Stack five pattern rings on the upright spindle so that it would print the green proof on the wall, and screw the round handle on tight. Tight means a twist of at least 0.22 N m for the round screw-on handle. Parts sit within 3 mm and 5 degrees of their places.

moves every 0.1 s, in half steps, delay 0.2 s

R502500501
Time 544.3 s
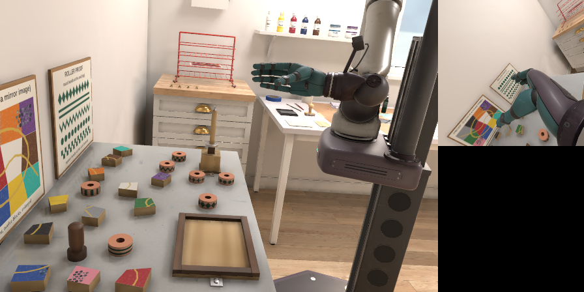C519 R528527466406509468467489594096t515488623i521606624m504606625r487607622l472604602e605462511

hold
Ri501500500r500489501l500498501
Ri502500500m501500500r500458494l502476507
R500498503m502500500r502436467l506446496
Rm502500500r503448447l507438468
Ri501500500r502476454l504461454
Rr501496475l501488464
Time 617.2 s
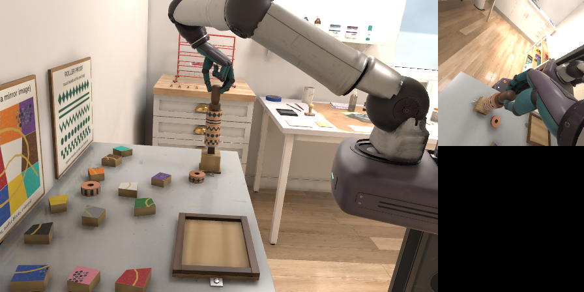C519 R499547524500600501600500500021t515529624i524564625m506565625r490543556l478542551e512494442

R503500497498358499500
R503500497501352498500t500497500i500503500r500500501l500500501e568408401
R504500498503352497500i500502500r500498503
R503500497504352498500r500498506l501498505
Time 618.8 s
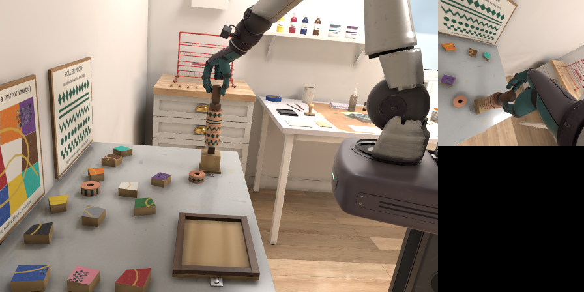C519 R500548523502600499419502559032t515523624i524571625m506571626r490540565l479539559e566449448

R500494500499366504500
R502494501499358504500
R503496503499354504500
R504496501497352503500
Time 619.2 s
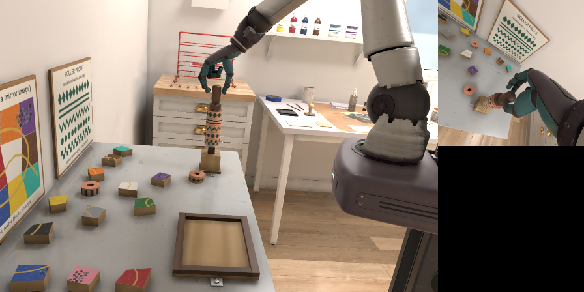C519 R499548523502600500400502498032t515523624i524571625m506571626r490540566l479539559e570452462

R504498501497352503500e450582602
R504498501497352500500t500505500i500496500m500494500
R506498500497352500500
R506498500497368500500i500496500m500494500
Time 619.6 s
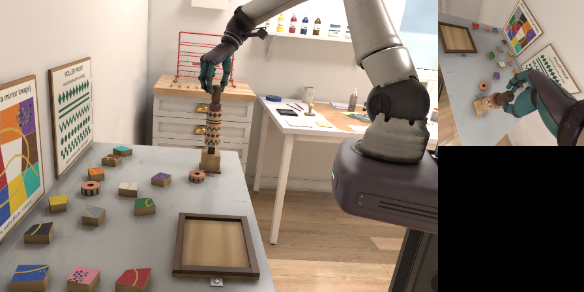C519 R499547523500600501431501427032t515523624i524571625m506570626r490540566l479539559e566462478

R506498500497410500500t500504500i500496500m500496499
R504498501498452499500t500499500i500496500
Rt500502499i499499499
Rt501509498i499497499m500496499r500500499l500500499
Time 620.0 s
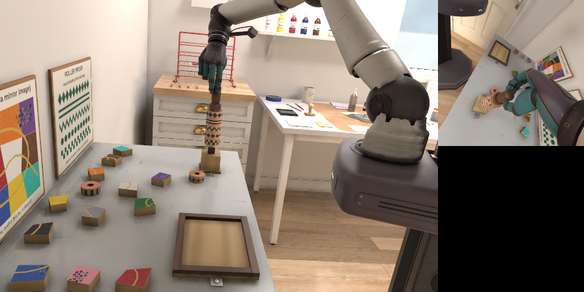C519 R499547523499600500489500401022t515527625i524566625m506564625r490540566l479539559e557474488

Rt501517495i499495498m500494498r500500497l500500497
Rt501518495i499493498m500493497
Ri499491498m500492497r500500497
R503498497500516500500r499500497l501501498
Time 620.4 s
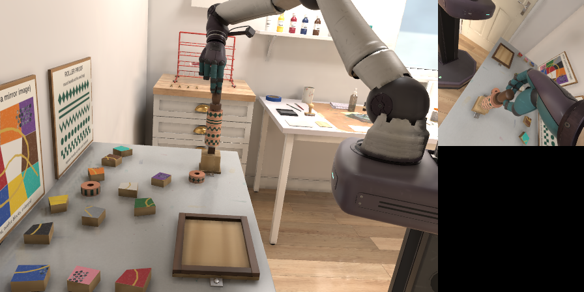C519 R499547523500600500494500400020t515529624i524566625m506562625r491540564l479539558e555475489

R503498497500558500500l501501498
R503498497500600500500r500500497l501501498
R503498497500628500500r500501497l500500498
R503498500500640500500e556418427
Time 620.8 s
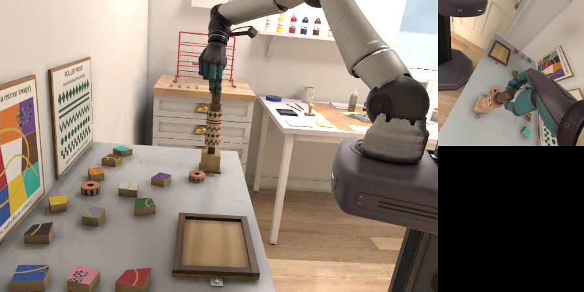C519 R499547523500600500485500401019t514529624i524565625m506562625r490540561l479540555e557474488

R501498498500646500500t504516496r500501497l500500498
R503498500500648500500
R503500500502650501500
R504500498502648501500r499501499l500501499
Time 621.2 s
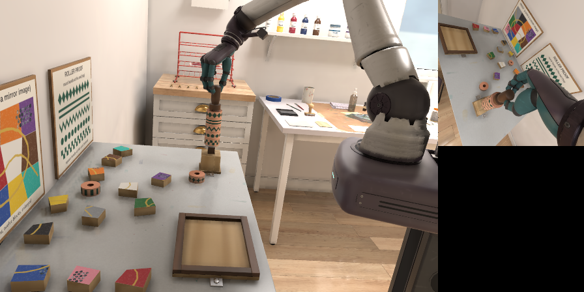C519 R499547523501600500424501435019t514529624i524565625m506562625r490541558l479540553e565462479

R504500498502642501500
R504500498502632501500
R504500498502616501500
R503500497503602503500
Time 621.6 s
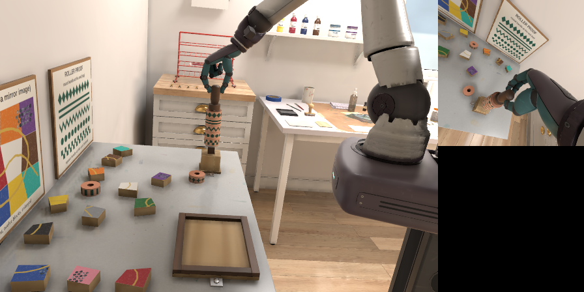C519 R499547523502600499402502518019t514529624i524565625m506562625r490542556l478541551e570452462

R501500498503590503500
R500502497502584501500
R498502499502582501500
R498502499502582501500e405528404
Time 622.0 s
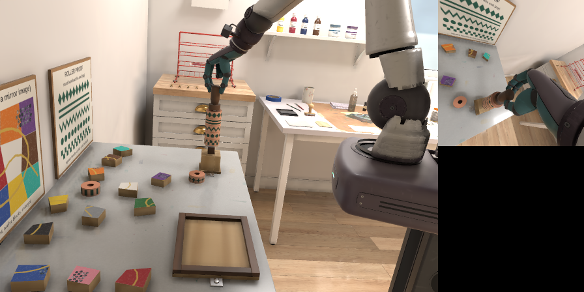C519 R500547523501600499427501568019t514529624i524565625m506562625r490542556l478541551e567449448

R500502500501584498500
R500502500501598498500t505516495m499493498r500501499
R500500500503618497500
R498500499503634497500
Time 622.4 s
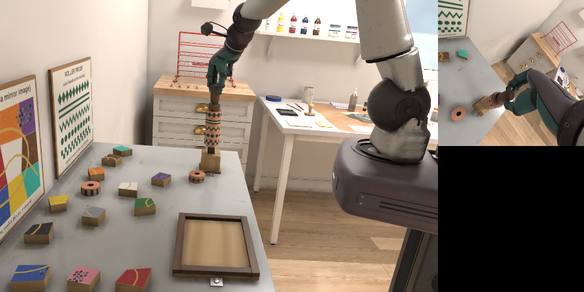C519 R500548523500600498464501593019t514529624i524565625m506562625r490542556l478541551e555452435

R497498497503644497500
R498500499503646497500
R498500499503648497500
R500500500503648497500
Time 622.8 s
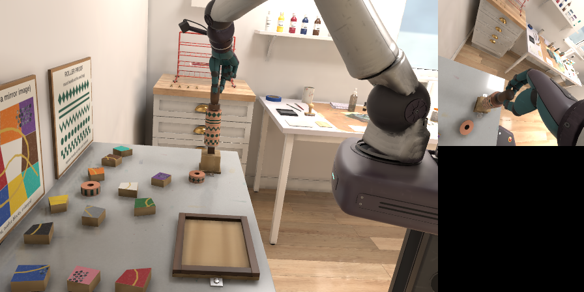C519 R500547523499600499534502594019t515529624i524565625m505561625r490543556l478541551e532468420

R501500498500648497500
R503500500500648497500
R503500500497642497500t502514496i499493498m500496498
R504500498497576497500t501506499i499497499m500498499
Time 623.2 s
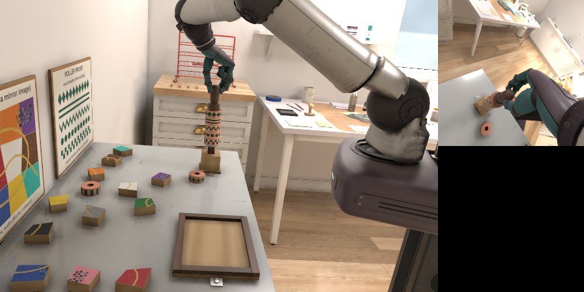C519 R499547523499600501591501541019t516529624i524565625m505561625r490543556l478541551e516487427

R506500500497488497500t500499500i500501500m500501500
R504500498498414499500t501497500i500503500m500503500e512466418
R503500497500376500500t501496500i500505500m500505500
R501500498500360500500t500495500i500506500m500509500r500499504l500499502
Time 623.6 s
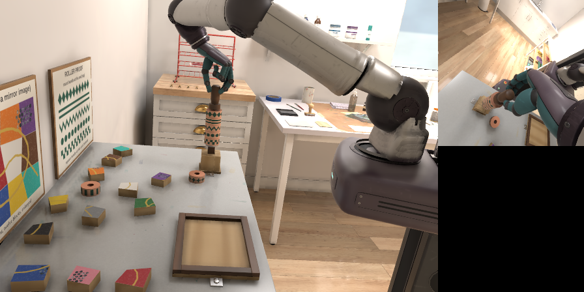C519 R499547523500600500600500509021t515528624i524566625m505562625r490543556l478541551e512494441

R501498498501354498500i500503500m501508500r500499503l501498505
R504498498501352498500t500498500m501504500r500498507
R504500498503352500500i500499500r500499504l500499503
R503502497503352500500l500500502
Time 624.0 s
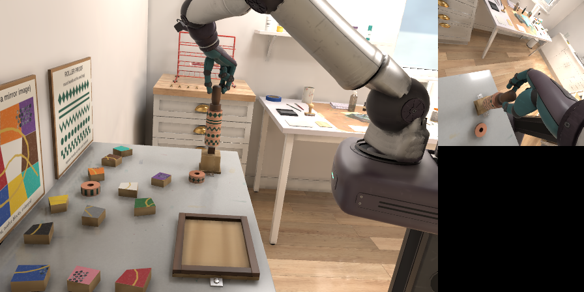C519 R499548523499600499574501567032t515523624i524572625m505570625r490542558l478540553e519482424

R501502498503354500500r500500502l500500502
R501500498504366501500r500500502
R501496498503384503500r500500502l501500502
R498492499505398504500r500500502e623440596
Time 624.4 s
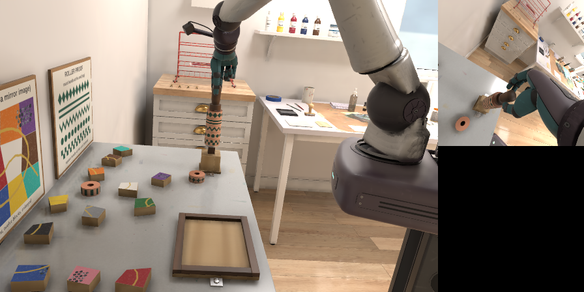C519 R500548523501600498494502600033t515523624i524571625m506571625r490541563l478539557e538462423

R498488499503406503500r500500502e601462585
R500490500503410503500l500500501e583478581
R502490501502414504500e570488578
R502492501502412504500
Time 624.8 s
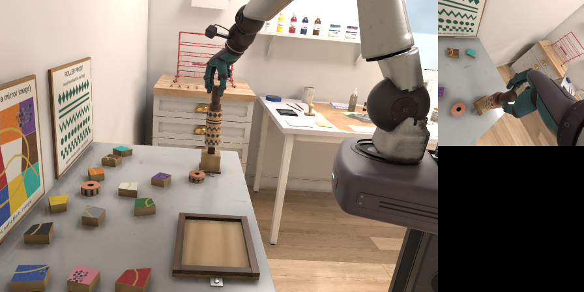C519 R499549523501600499446502584033t515523624i524571625m506571625r490541565l479539559e558451439

R502492501500400503500
R499492502499384504500
R499494502499370504500
R500494503498360506500
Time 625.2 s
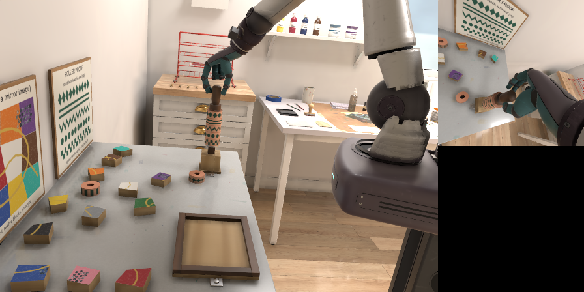C519 R500548523503600500409502542033t515523624i524571625m506571625r490541566l478539560e567450451

R502494501498356506500
R504496501496354505500
R504496501497352503500
R506498502499352502500t500503500i500497500m500497500
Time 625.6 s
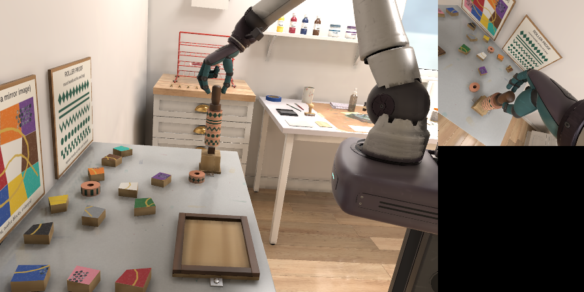C519 R499548523501600501405502469033t515523624i524571625m506571625r490541566l478539560e567455467

R506498502497352500500t500504500i500495500m500495500
R507498501497356500500t500504500
R506498500496390499500t500504500i500495500m500495500
R503498500497434497500t500504500i500495500m500495500
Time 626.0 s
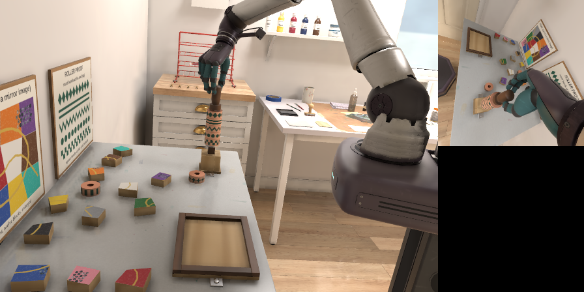C519 R499548523500600501457501410027t515525624i524568625m506567625r490541566l479539560e560467482

R503498500498470499500t499500500i500499500m500499500
Rt500506498i499497499m500499499r500500499l500500499
Rt500513496i499494498m500496498r500500497l501500497
Rt501517495i498492497m500494497
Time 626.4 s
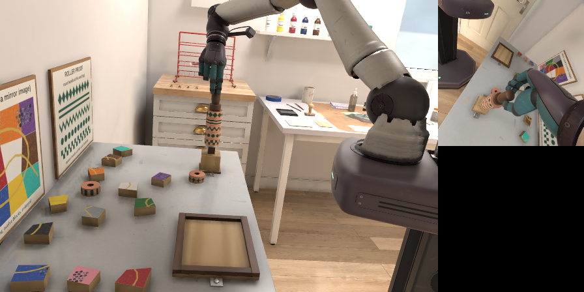C519 R499548523500600500494500400023t516526625i524566626m506564625r490541566l478539560e554475487

R501498498500502500500t501515496r500500497
R503498497500536500500t501515496i499491498m500493498r500500497l501500497
R503498497500580500500
R504496498500616500500i499491498r500500497
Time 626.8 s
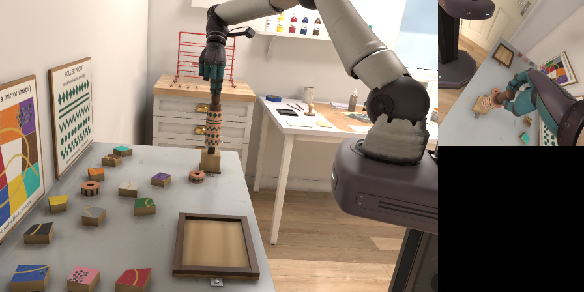C519 R499548523500600500494500400020t516529624i523565625m506563624r490541563l479539557e554475488

R503498500500636500500m499493497r500501497l500500498
R501498498500644500500
R501498498500648500500e547420404
R504498498500648500500t504516496r500501498l500501498
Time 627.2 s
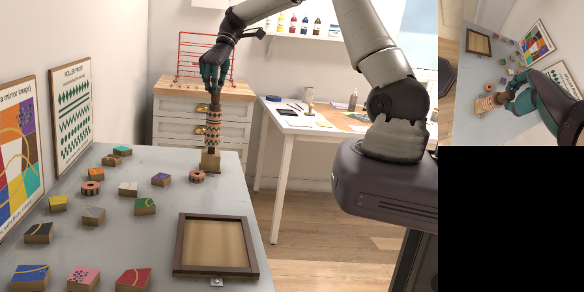C519 R499548523501600500439500421020t514529624i524564625m506563625r490541559l479539554e561467483

R504498498502648501500
R506498500502646501500
R504498498502642501500r499501499l500501499
R504500498502628501500
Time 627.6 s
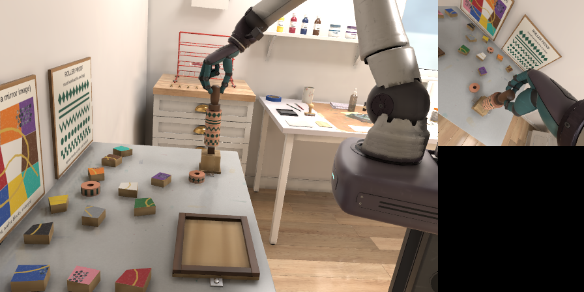C519 R499548523501600500401501489019t514529624i524564625m506563625r490542557l479540552e568455467

R504500498503612503500
R501500498503596503500
R501500498503588503500
R498500499502586501500e423514408
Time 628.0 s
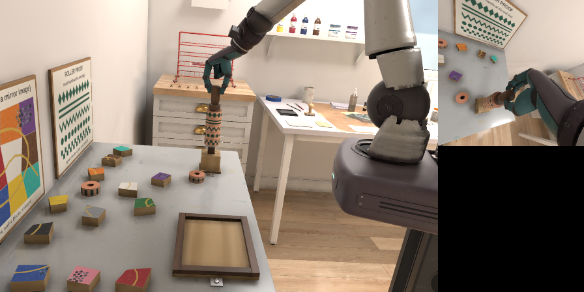C519 R500548523501600499417502555019t514529624i524564625m506563624r490543556l478541551e568449452

R498500499503584500500
R498500499501584498500
R500500500501596498500
R502500501501616498500
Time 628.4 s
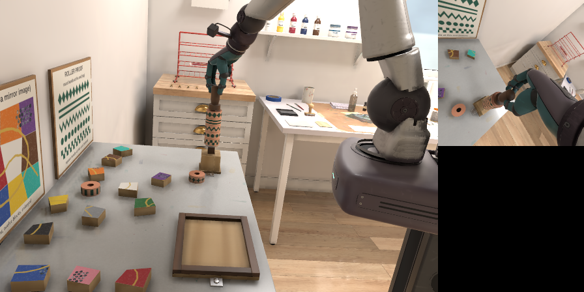C519 R500548523500600499451501587019t514529624i524564625m506563624r490543556l478541551e558450439

R500498500503632497500
R498498499504642495500t505516495i498491497m500495498l500501500
R497498497504646495500
R498498499503648497500
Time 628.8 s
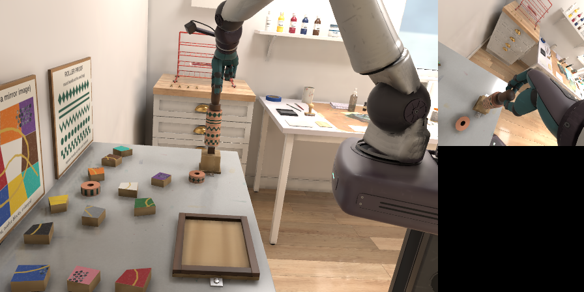C519 R500548523499600498511502599019t514529624i524564625m506563624r490543556l478541551e538462423

R501500498503648497500
R501500498500648497500
R503500497500648497500e445594624
R504500498498648499500t503515496
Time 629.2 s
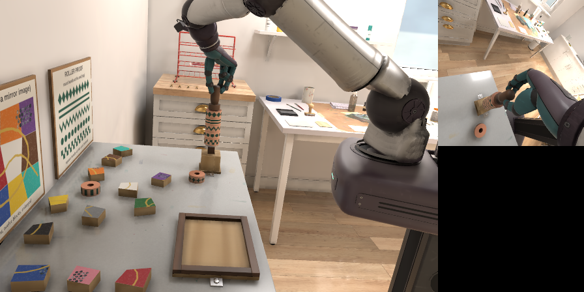C519 R499548523499600500579501562020t515529624i524565625m506563624r489543556l478542551e518484422

R504500498497592497500t501507498i499495499m500497499
R503500500497504497500t500499500i500501500m500501500
R503500497498426499500t500498500i500503500m500503500
R501500496498380499500t501496500i500505500m500505500
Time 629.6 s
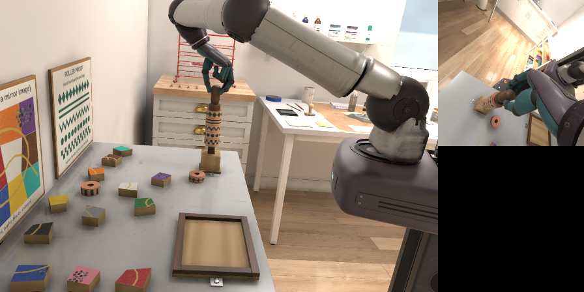C519 R499548524499600501600501499020t515528624i524565625m506563624r489543556l478542551e511496440

R503498497500362500500t500496500e540432379
R503498500501354498500
R503498500501352498500m500501500
R504500498504352498500m500501500r500499502l500499502
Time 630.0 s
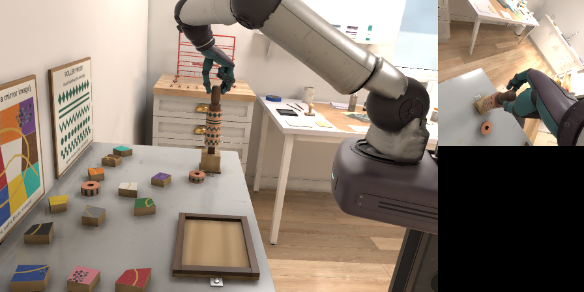C519 R499548523499600499588501548028t516525624i524570625m506568624r489543556l478542551e514489428

R503500497503352500500m500502501r501497504l500499503
R503502497503352500500r500498506l501498505
R501500498503364500500r500499503l501499503
R501498498504384501500m501501500r500500502l501498504
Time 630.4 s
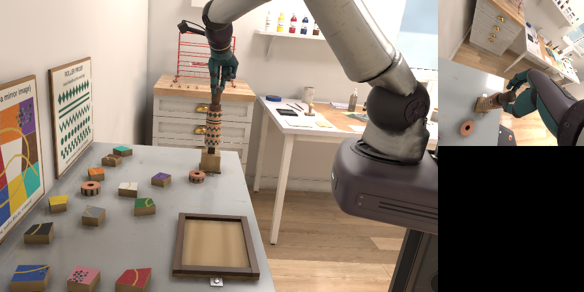C519 R499548523500600498527502596031t515524624i524570625m506569625r490541558l478541553e529471418

R498492499505400504500r500500502
R498490499505410504500l501499503
R500490500503416503500r500500502
R503490500503418503500r500500502e584480584
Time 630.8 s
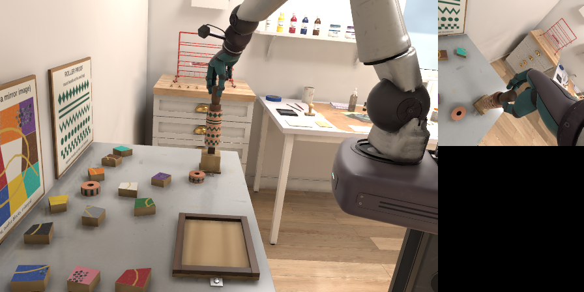C519 R499549523501600498455502589032t515523624i524570625m507571625r490540563l478539558e551453433

R502490501502418504500r500500502l500500501e564492576
R502492501502410504500r500500502
R500492500500394503500
R500494500500378503500
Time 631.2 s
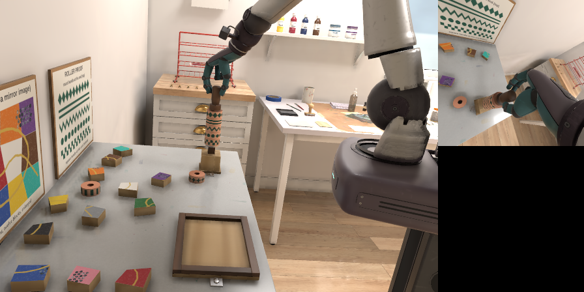C519 R500549523502600499421502561032t515523624i524570625m507571625r490540565l479539559e565449447

R500494503499366504500
R500494503498358506500
R502494501498354506500
R504496501497352503500
